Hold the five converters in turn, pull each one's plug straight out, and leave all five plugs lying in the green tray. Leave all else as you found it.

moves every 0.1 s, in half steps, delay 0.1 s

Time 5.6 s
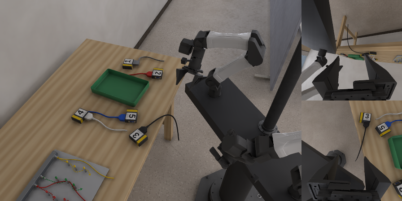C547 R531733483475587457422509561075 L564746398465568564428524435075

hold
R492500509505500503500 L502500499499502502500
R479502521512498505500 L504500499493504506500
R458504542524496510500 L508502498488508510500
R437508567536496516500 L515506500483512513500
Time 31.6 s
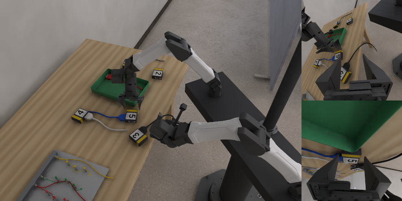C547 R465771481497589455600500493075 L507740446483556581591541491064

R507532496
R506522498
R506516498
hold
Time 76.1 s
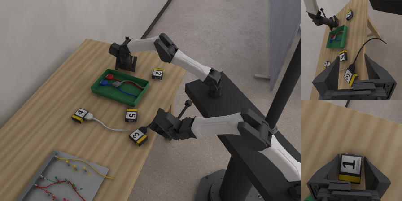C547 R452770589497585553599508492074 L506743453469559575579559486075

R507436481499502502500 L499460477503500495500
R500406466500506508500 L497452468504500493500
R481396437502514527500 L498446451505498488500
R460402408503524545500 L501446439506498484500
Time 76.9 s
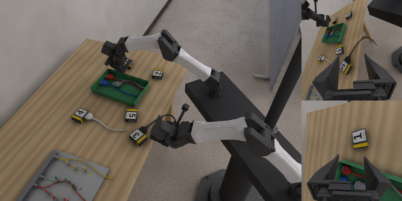C547 R441752556474581552577550460074 L507736436481563576591540490075

R447486372473540564500 L502462464506498492500
R447480372469538564500 L502460466505496494500
R444476371465536563500 L503458468505496494500
R441476367461534564500 L503458470505498494500
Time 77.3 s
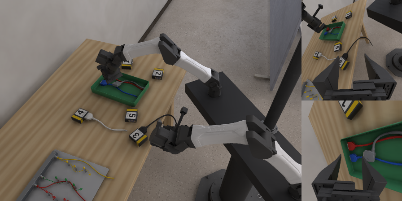C547 R433751535457578546544563436061 L508734431483563576594534493075

R441488365455534559500 L502464472505498494500
R442502363452534554500 L503464474505498496500
R443510360448532549500 L501466475506496498500
R443518358447532547500 L501468477506498498500
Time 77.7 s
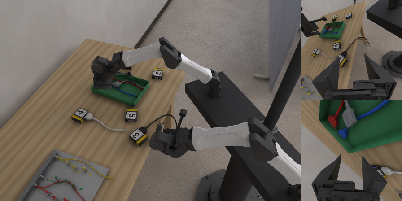C547 R423751509440572535505548412061 L508732426486562577596528495075

R447532359445530540500 L502470479505498496500
R457542363445528533500 L503472482503498497500
R466542374447524526500 L502472485504498499500
R475534389454522522500 L502472487
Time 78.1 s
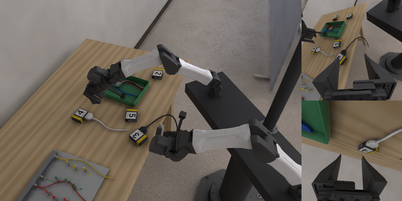C547 R414756484429566523479512403061 L509731422487562577597524497075

R481526416465516515500 L500474487502498501500
R485518444478510511500 L500474492
R490510466487504506500 L498474494503500503500
hold
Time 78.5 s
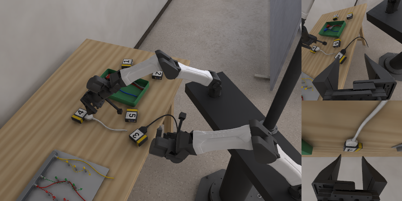C547 R412758473426564519470493405061 L509730421487562577597523498075

hold
L499482498
R497512497
R496520499502500499500
R493528504502502499500
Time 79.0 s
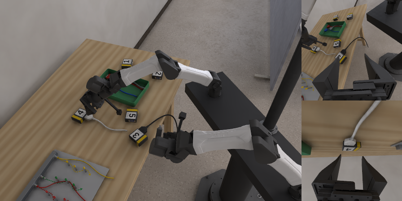C547 R412758472425564518471493405061 L509729421487562578597523498075

R488536508503504497500
R485538507503504497500
R484538509504504499500
R486538510
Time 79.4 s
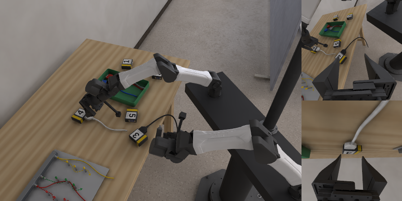C547 R410763473426564521469495405061 L509729421487562578597523498075

R489536512
R489536514
R491534511503504497500
R490532509
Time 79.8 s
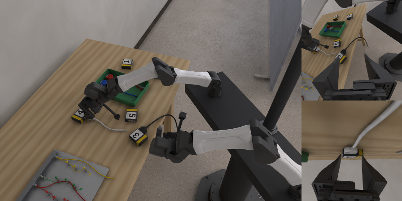C547 R407768474426564522468495405061 L509729421487562578597523498075

R495530512
R498526509
R497522505
hold
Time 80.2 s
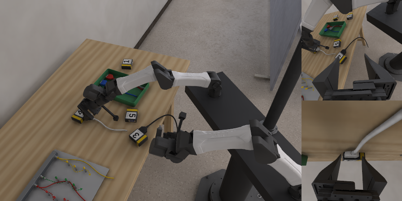C547 R406771475427564523467496406061 L509729421487562578597523498075

hold
R504516507501500498460
R504516505501500498460
R506514505501500498460
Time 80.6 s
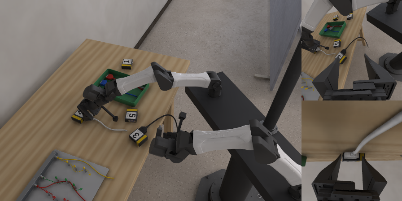C547 R406772475426564523467496406061 L509729421487562578597523498075

hold
R502504506
R501502504499500498460
R501502502499500498490
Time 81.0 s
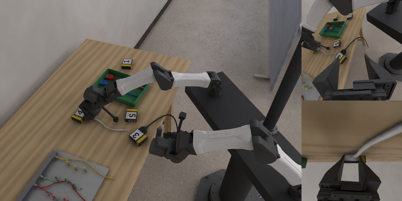C547 R406773475427564523467497406041 L509729421487562578597523498075

R501500502500500500490
R499500502500500500490
hold
hold
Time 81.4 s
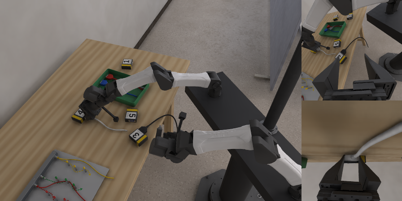C547 R406773475427565523467497406041 L509729421487562578597523498075

hold
hold
R492474502498500507500 L501486496
R490446503497500509500 L502490493502500499500
R497420505 L503496491501500498500
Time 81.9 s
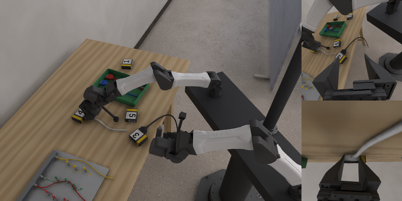C547 R407772476427565523467496406041 L509729421487562578597523498075

R502390508 L503502489502498493500
R509350510499502511500 L502506493501498489500
R511324509 L504512499502500487500
R511342501500502515500 L504514501502500487500
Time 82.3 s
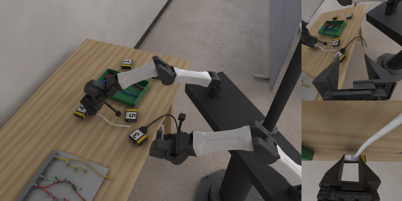C547 R412758477429567523467498406041 L510730420490562578598518498075

R510388493 L504514501502502491500
R512434490502502508500 L506510500502502493500
R518456484 L506508500503502495500
R523460479503500503500 L506510500504502493500
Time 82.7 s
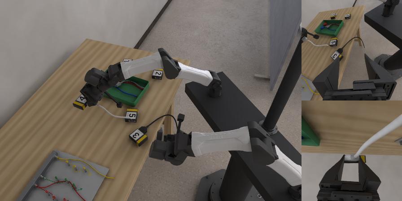C547 R415748476429566525467500406041 L511731420493562578599514497075

R526456475504500505500 L510512497504504493500
R529446472504500507500 L511514497503504491500
R543442470504502507500 L511510495504504493500
R566438463508502506500 L514510492508506491500
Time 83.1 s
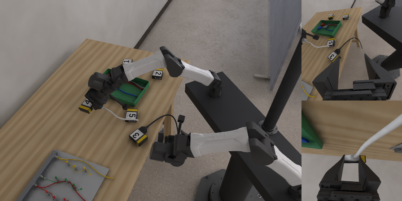C547 R424748471433569527468506405041 L513732419498561579599509495075

R590442460511500503500 L518510490509506489500
R610444463511498501500 L517510493509506489500
R622446469511498501500 L515508493509504489500
R631444477509496502500 L511510497510504491500
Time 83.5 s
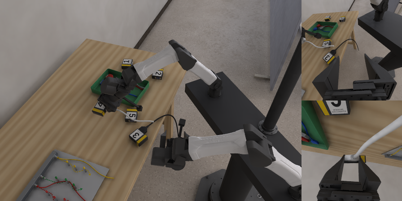C547 R447743464436570531471516406041 L517734418505557582600503492075

R635444482506496500500 L510510499510504491500
R638446486504494501500 L509512502510504491500
R636452486504492501500 L506512505508502491500
R637462482504490501500 L501512510508502493500
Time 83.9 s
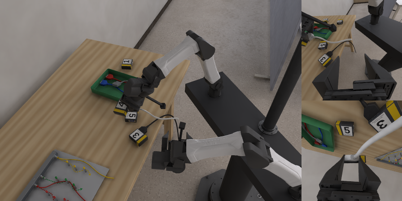C547 R474737460438572530477520405041 L519735419510553584599499489075

R635472476503488503500 L500510513507502494500
R631482471504486505500 L499514517507502494500
R630490467504482507500 L499514523
R629496463505480509500 L496514528
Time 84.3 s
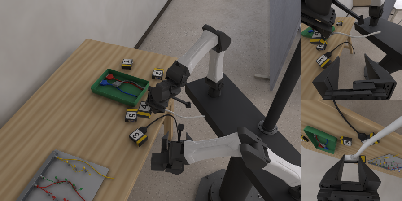C547 R501736453436572525488523403041 L519737421512550586599496488075

R624502463504476513500 L494512527504500499500
R607502468505476515500 L495512525
R592502472503478518500 L494512521503500497500
R565498480501484516500 L499516517
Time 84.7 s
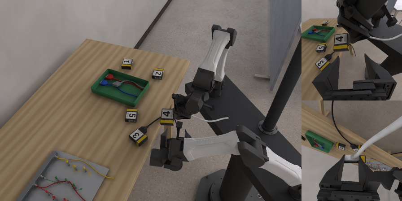C547 R524739446429568516503526403041 L518737425512549586599497488075

R541494490500488513500 L500514513
R516490497 L498510509
hold
hold
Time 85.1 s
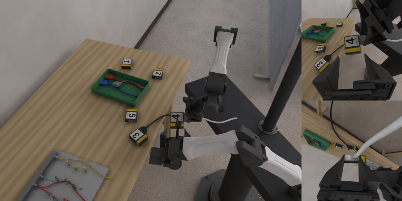C547 R530740444426567512508526404041 L518738426512549586599496488075

hold
L505514511501500496500
L511520522502500493500
L515524535502500491500
L514520546500498494500
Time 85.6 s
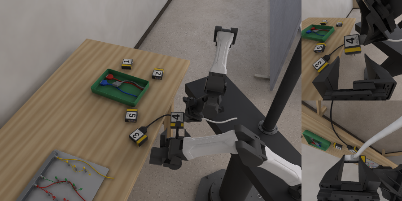C547 R530740444426567512508526404041 L519741429513549586599494488075

L513518548
L511514545
L506504534
L502496520499500502500
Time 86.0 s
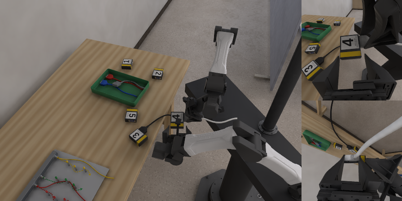C547 R530740444426567512508526404041 L521746437514548586599491489075

L503492510
L502492506
hold
L501490504499500502460
L501490504499500502460
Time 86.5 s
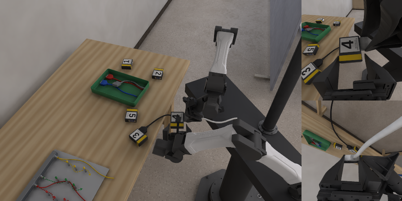C547 R530740444426567512508526404041 L521747439514548586599490489075

L501492502499500502460
R492486502 L503490503501500502490
L503488503501500502490
L503490503501500502490
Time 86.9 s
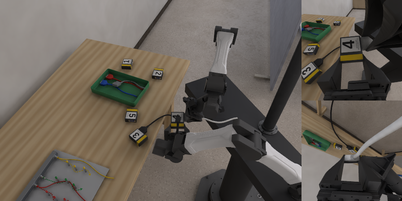C547 R530740444427567512509526404041 L520747439513549586599491490060

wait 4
R506494500498500501500 L486488494497496505500
R520500498498498494500 L469488486495492510500
R533506498498496486500 L457486482494488514500
R543512497498494480500 L440482474493484519500
R555518496498492473500 L426480468492480521500
R566522497498490467500 L411478460491476526500
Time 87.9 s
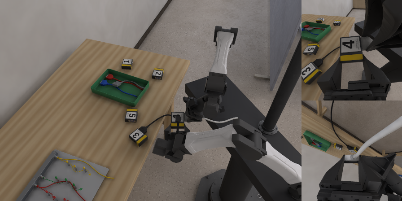C547 R531740444427568512509526404041 L520747438512549586599491491060

R580528497499488461500 L398476453490472528500
R593532497499488454500 L390476446490468530500
R606536499500486446500 L377474439489464533500
R619540500501486441500 L367472432490460534500
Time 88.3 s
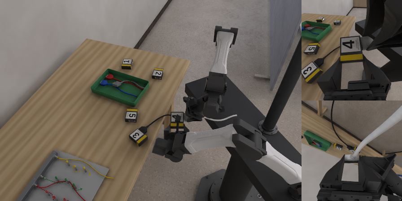C547 R531740444428568512509526404040 L518747438511551585599492492060

R621540501501486439500 L364472430490460536500
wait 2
R632544502501484435500 L354470423489456539500
R643546503501484429500 L343468416487452541500
R654550506502484422500 L331466409486450544500
R663552507502484418500 L322464401485446546500
R665552507 L321462399
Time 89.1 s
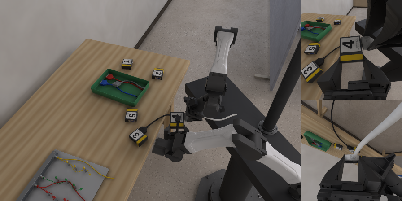C547 R545745443443582507521523405040 L506747431494556582600502506060

hold
R539510518503502476500
hold
hold
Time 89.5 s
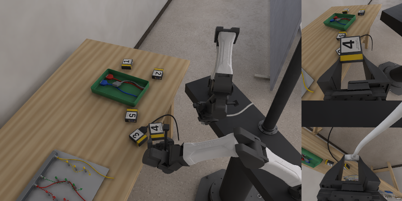C547 R552747444455589508525521406040 L496744423481557580598510517060

hold
hold
R486500510502504499500 L491478505504500507500
R465502515503508503500 L493474504505500509500
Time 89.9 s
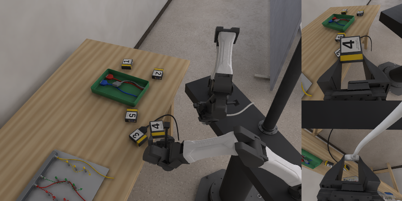C547 R551747445455589509525521405040 L497744424481557580598510516060

R436506523505514509500 L497476503505502509500
R414508532508518512500 L504480499504502505500
R390510546511524516500 L509480495503504503500
R375508556512528517500 L512482490502504501500
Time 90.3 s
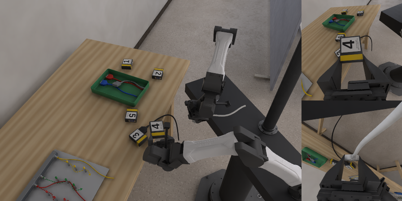C547 R536748450450585517511526404040 L497745423482557580598510516060

R368504567510532518500 L511478486
R368498573507532517500 L511478482504504501500
R369496577507534517500 L511476480504504501500
R369494577505532515500 L511472482506504500500
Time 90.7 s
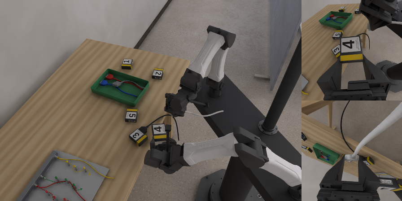C547 R511748463447578532487530406040 L500748420485559579599506514060

R370498581502532514500 L509472483506502500500
R372504587498532513500 L511474482508502498500
R375510586493530511500 L513476481508502498500
R379514583486528510500 L513474481508502498500
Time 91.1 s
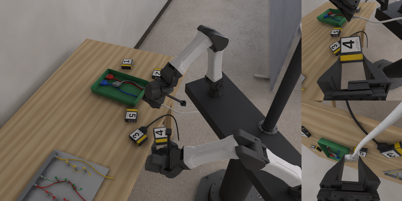C547 R487749479449575543465527410040 L502748417487559580599502514060

R377514585480524510500 L513476481507500496500
R381512590478522511500 L511474480508498493500
R382508594474520512500 L511474480508498493500
R383508598471518515500 L508474479510498493500
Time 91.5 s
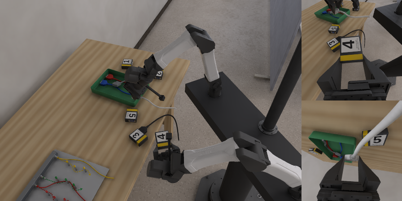C547 R465751496450577539450511414040 L504750412491560580599495516060

R386510601467516516500 L506478477513496488500
R395520603467514516500 L505482475516492483500
R411548587474510512500 L506490471521490479500
R429574569482506510500 L507500469525490478500
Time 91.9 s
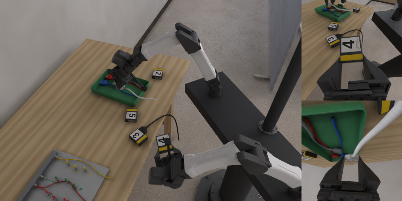C547 R445756514445579528442489419040 L505749407493556582597483520060

R454586547 L510504472525492478500
R474576525 L510504478522494483500
R483552512498500501500 L509500487518496490500
R489530505 L505496494513498494500
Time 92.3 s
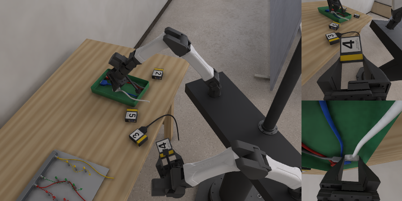C547 R439770520445579526441485421040 L507750403495548588593471521060

L501496498510500497500
R492508502501500502513
R495508504500500500500
R499510502
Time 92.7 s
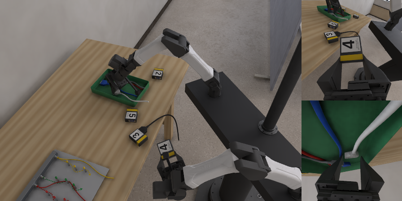C547 R439771520444579525441484421053 L508752403496547588593468521060

hold
hold
R501512502
R501504502
R498482501500500500500
